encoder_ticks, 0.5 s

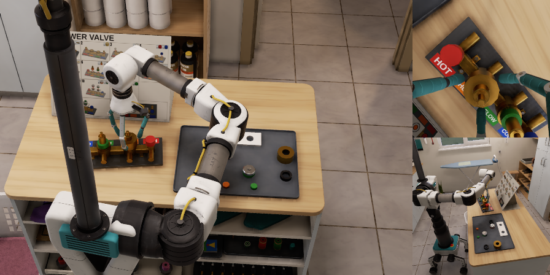R joints 96 11 -84 79 -90 96 122, 528 99 77, 0 0 -100, -59 81 1, 61, tips 0 -37 199, 32 19 199, -32 18 199. Torso joints 302. Base. Camera -690 -415 1495, 66 14 -74, 21 -98 1
3136,2170,1088,2947,1026,3139,3436,61,0,-37,199,32,19,199,-32,18,199,302,0,0,2048

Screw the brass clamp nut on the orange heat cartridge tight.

3136,2168,1088,2946,1025,3141,2558,61,0,-36,199,32,19,199,-32,19,199,302,0,0,2048
